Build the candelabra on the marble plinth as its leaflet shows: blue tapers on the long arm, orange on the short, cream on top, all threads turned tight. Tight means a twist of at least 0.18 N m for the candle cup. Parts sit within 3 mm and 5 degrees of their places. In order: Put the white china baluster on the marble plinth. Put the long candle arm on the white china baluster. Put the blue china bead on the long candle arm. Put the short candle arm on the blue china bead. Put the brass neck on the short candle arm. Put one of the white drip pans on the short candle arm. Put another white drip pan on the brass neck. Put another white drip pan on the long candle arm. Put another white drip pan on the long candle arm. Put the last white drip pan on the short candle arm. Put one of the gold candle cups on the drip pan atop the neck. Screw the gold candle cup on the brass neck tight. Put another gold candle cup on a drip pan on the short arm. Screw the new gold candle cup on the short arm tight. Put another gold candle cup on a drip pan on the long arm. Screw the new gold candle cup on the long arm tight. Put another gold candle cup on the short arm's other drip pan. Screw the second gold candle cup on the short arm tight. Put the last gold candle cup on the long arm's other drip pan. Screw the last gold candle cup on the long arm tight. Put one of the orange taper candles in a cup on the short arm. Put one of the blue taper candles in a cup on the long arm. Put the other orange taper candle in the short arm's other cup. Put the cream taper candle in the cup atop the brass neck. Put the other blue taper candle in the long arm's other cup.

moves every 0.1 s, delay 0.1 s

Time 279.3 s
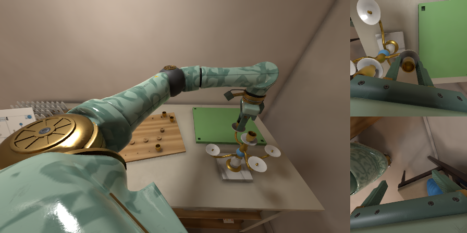C541 R611658191500600499597500475110e545618168 L569596346499600500513500599038e497543344 E550541

L499500500500445500500
L499499500501445500500
L499499500501445500500
L500499500500445500500
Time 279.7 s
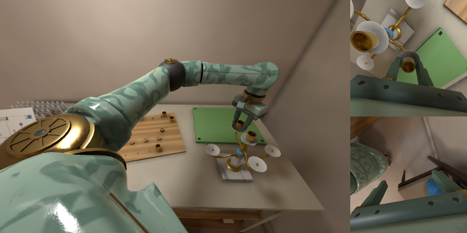C541 R611658191500600499597500475110e545618168 L569596346500600500435500576038e497538344 E550541

L500499500500445500500
L500500500500445500500
L499500499500449500500
L499499499500468500500
